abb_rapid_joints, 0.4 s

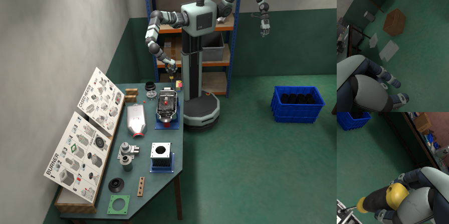R joints 138 46 -12 63 -34 -64 -77, 514 -459 1113, 6 -3 -100, 42 91 0, 23, tips 12 20 105, 20 58 106, 5 52 104, -8 36 47. L joints 170 20 -24 121 -13 -16 -42, 454 329 1151, -1 1 -100, -95 30 1, 5, tips 13 -26 104, 13 -52 106, 5 -36 63, -9 -34 56. Torso joints 821. Base. Camera 1854 -951 2060, -70 23 -68, 38 92 -7
T_ROB_R: MoveAbsJ [137.8,45.9,-12.2,63.5,-33.7,-64.3,-77.5], vmax, fine, tool0;
T_ROB_R: g_MoveTo 22.6;
T_ROB_R: Set_thumb [12.3,19.6,104.5];
T_ROB_R: Set_index [19.8,57.6,105.5];
T_ROB_R: Set_middle [5.3,52.1,104.4];
T_ROB_R: Set_ring [-8.5,36.4,46.8];
T_ROB_L: MoveAbsJ [170.0,19.5,-24.1,120.7,-13.3,-15.7,-42.2], vmax, fine, tool0;
T_ROB_L: g_MoveTo 5.1;
T_ROB_L: Set_thumb [12.9,-26.4,104.3];
T_ROB_L: Set_index [13.1,-51.9,105.7];
T_ROB_L: Set_middle [5.5,-36.4,62.7];
T_ROB_L: Set_ring [-8.5,-34.0,55.5];
Set_torso [821.1];
Set_base [0.0,0.0,0.0];

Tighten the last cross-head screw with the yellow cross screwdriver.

T_ROB_R: MoveAbsJ [137.5,46.1,-12.5,63.8,-33.9,-63.7,-77.8], vmax, fine, tool0;
T_ROB_R: g_MoveTo 7.1;
T_ROB_R: Set_thumb [14.8,40.7,98.2];
T_ROB_R: Set_index [17.3,40.2,99.8];
T_ROB_R: Set_middle [6.1,48.7,103.0];
T_ROB_R: Set_ring [-8.4,36.4,46.8];
T_ROB_L: g_MoveTo 5.3;
T_ROB_L: Set_thumb [12.8,-25.6,104.9];
T_ROB_L: Set_index [12.8,-52.1,105.4];
T_ROB_L: Set_middle [5.4,-36.7,62.9];
T_ROB_L: Set_ring [-8.5,-34.0,55.6];
Set_base [0.1,0.1,0.0];
